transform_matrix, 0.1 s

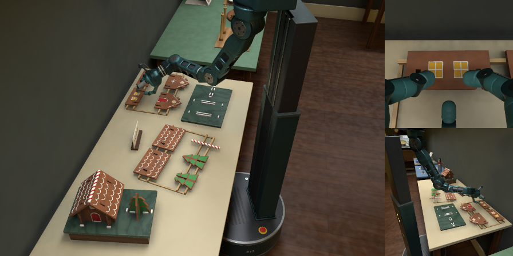R 527 -321 77, 60 -23 -77, -67 -67 -32, 39, tips 0 -28 152, 24 14 152, -24 14 152. Base. Camera 478 1321 1284, -10 -73 -68, -99 14 0
matrix: 0.441 -0.670 0.597 0.527 -0.708 -0.669 -0.228 -0.321 0.552 -0.322 -0.769 0.077; gripper: 0.039; thumb: 0.000 -0.028 0.152; index: 0.024 0.014 0.152; middle: -0.024 0.014 0.152
base: 0.000 0.000 0.000

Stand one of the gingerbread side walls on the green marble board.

matrix: 0.444 -0.666 0.599 0.528 -0.702 -0.674 -0.229 -0.321 0.556 -0.319 -0.767 0.073; index: 0.025 0.014 0.152; middle: -0.025 0.014 0.152
